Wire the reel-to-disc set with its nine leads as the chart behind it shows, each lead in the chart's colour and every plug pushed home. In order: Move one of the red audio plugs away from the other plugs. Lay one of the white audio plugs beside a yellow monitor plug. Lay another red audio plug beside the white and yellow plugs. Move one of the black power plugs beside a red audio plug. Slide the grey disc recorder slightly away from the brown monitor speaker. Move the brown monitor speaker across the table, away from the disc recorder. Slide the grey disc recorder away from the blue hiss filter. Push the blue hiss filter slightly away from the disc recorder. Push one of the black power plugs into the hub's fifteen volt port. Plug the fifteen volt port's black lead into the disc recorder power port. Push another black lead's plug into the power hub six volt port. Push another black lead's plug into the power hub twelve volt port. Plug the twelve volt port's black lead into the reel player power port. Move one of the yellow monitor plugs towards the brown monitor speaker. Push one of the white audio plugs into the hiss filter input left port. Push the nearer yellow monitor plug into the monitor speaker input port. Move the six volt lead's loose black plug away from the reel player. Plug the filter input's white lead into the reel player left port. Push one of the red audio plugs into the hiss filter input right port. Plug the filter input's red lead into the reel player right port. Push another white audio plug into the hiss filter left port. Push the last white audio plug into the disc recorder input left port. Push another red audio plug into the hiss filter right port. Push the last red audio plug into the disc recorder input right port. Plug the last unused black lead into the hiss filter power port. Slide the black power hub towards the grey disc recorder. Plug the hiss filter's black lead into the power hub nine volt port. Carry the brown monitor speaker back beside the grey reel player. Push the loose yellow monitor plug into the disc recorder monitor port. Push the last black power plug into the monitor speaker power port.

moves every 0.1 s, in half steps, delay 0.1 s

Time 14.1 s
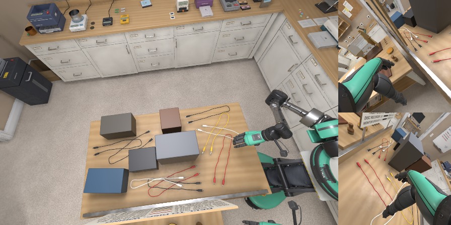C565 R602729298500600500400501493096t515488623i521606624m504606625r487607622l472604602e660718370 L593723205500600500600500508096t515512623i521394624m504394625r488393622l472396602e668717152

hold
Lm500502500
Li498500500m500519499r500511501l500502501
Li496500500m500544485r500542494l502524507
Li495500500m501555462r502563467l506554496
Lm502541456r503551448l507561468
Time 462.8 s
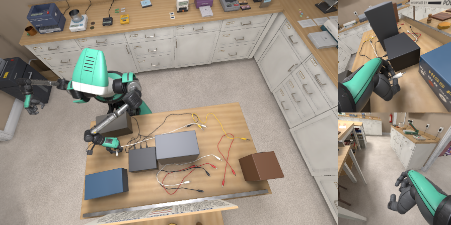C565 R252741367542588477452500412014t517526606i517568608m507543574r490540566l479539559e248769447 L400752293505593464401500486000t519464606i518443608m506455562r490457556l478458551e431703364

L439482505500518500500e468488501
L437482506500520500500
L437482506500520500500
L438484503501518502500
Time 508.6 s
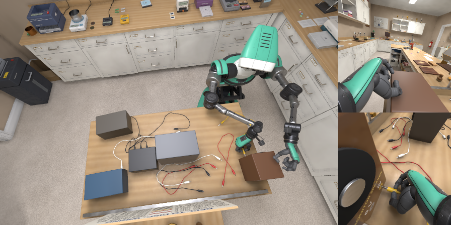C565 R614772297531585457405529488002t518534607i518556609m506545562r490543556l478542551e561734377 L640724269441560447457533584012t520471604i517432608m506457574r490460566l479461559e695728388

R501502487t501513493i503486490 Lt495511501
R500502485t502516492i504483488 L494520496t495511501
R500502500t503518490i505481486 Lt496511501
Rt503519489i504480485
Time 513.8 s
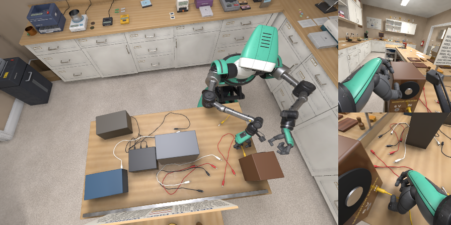C565 R610762303532585458405528485016t516526607i517568608m506545569r490541560l478539556e555731380 L639725292437561452468535588018t517477606i517430608m506457574r490460566l479461559e720730394

R433462575499478507500i500499500r500500502 L505506522504502494500
R430472579499478507500r500500502
R430480583499478507500l500500502
R430484583499478507500r500500502
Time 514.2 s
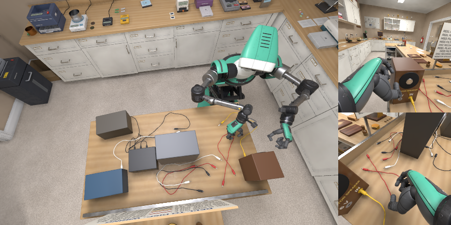C565 R597754319533586461407523471015t517526607i517568608m506544574r490541564l479539558e537729390 L640726298439565455470534589017t517476606i517430608m506457574r490460566l479461559e724730396

R430486583499478507500 L501500502
R428484584498478505500
R428484584498478505500
R428484584499478507500
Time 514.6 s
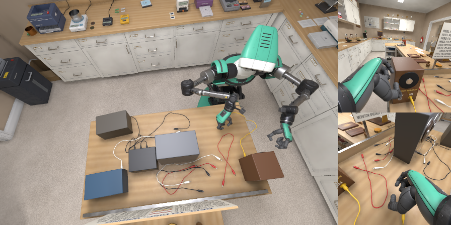C565 R581750339536586465413518454014t517526607i517567608m506544574r490541566l479539559e517734413 L640726298439565455471534589017t517476606i517430608m506457574r490460566l479461559e724730396

R428486584499476507500
R428486584498476505500
R428484584496478506500
R428484584496478506500e484550623
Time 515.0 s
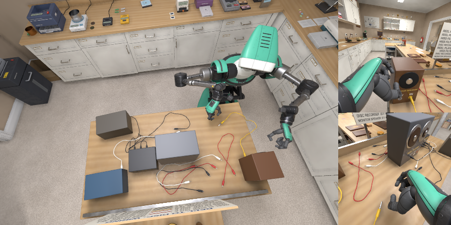C565 R566747356538587469421513440014t517526607i517567608m506544574r490541566l479539559e508742438 L640726298439565455471534589017t517476606i517430608m506457574r490460566l479461559e724730396

R430484585498478505500e498558615
R430486583497478503500e511564609
R430486583495478504500e522562600
R428484584495478504500e528566584
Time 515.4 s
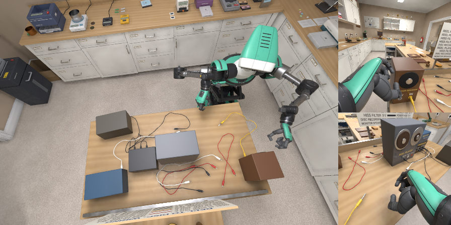C565 R551744373540587472431508428015t517526607i517567608m506544574r490541566l479539559e510755462 L640726298439565455471534589017t517476606i517430608m506457574r490460566l479461559e724730396

R428486584495478504500
R430490583495478504500e538546571
R431494583495478504500e538538562
R434496579497478503500e532536543
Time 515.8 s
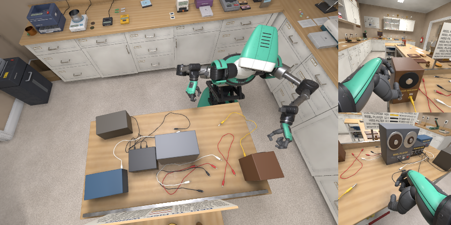C565 R538741389541587474441504419015t517526607i517567608m506544574r490541566l479539559e515764473 L640726298439565455471534589017t517476606i517430608m506457574r490460566l479461559e724730396

R449498562497484503500e522530521
R466500541499490503500
R483500521501494502500
hold
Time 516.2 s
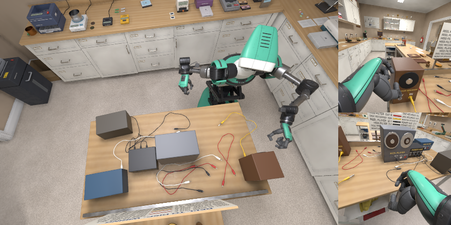C565 R527741402542587477451500413015t517526607i517567608m506544574r490541566l479539559e521770480 L640726298439565455471534589017t517476606i517430608m506457574r490460566l479461559e724730396

R500500500500500500500
hold
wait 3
L498500501
hold
